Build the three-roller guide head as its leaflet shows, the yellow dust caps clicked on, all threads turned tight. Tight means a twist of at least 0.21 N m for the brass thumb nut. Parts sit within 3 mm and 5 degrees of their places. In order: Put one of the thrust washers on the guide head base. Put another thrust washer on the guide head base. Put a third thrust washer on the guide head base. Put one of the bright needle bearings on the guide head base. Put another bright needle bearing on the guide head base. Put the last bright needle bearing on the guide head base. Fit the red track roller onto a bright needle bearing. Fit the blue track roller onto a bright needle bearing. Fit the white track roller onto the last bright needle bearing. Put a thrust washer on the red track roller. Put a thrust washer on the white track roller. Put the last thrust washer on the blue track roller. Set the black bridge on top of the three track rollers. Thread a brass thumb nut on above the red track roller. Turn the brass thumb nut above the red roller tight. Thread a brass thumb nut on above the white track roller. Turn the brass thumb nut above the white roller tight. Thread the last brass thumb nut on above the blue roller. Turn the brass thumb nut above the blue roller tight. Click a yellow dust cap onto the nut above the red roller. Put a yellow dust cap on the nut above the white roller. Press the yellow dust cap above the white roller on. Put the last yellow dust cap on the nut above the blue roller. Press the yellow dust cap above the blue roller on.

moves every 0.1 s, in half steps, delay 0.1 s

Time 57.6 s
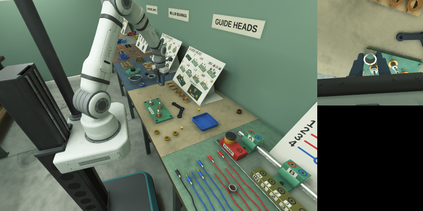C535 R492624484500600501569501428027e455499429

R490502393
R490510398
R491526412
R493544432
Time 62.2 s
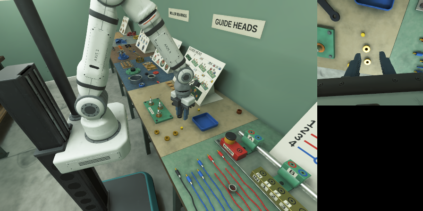C535 R522623397500600501563501422040e466491387

R553502403
R552500401497502499500
R552500401497502499500
R553500403498504501500
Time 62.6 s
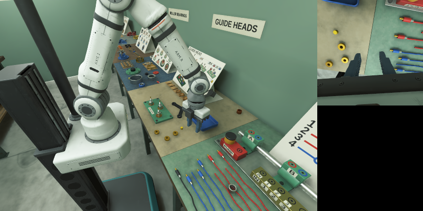C535 R533623376500600500561500421040e473495378

R553502403500504500500
R553502403499504498500
R551500404497504499500
R551500404
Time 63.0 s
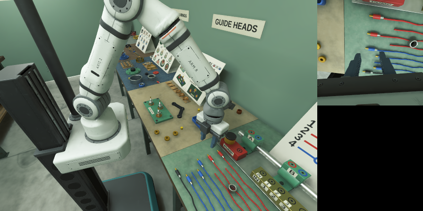C535 R544624355500600501559500419040e480500369

R551504404500504500500
R549516409
R544534419
R534554439497502499500
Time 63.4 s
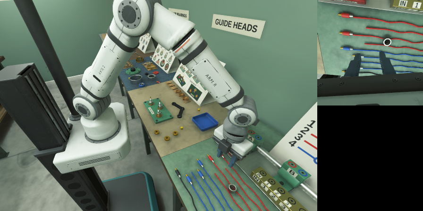C535 R555626335500600501557501418040e489509358

R520570466497504499500
R507570485
R501558497
R500538500
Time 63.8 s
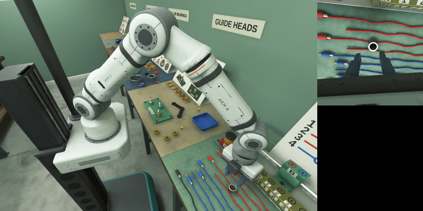C535 R559640328500600500556500417040e496518354

R500518500
hold
hold
R505510496
